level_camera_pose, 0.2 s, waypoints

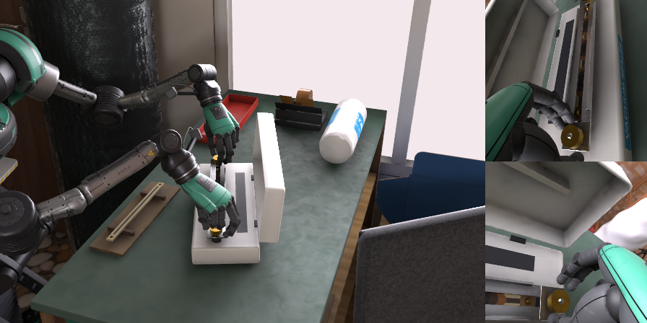R -62 760 1017, 0 100 1, 92 1 -39, 35, tips 15 22 125, 24 72 126, 7 72 126, -10 40 66, -21 39 59. L -71 760 1331, -1 100 1, -51 -1 86, 35, tips 15 -22 124, 24 -72 126, 6 -72 126, -10 -40 66, -22 -40 58. Base. Camera 847, 0 50 86, 100 1 0
R485690504500600501592501461035t500500500i500500500m500500500r500500500l500500500 L482690583499600501449499586035t500500500i500500500m500500500r500500500l500500500 B500500500

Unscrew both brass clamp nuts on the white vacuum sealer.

R485690504499600500561501421035t500499500l500500501 L482690582499600500497500600035t500501500l501501501
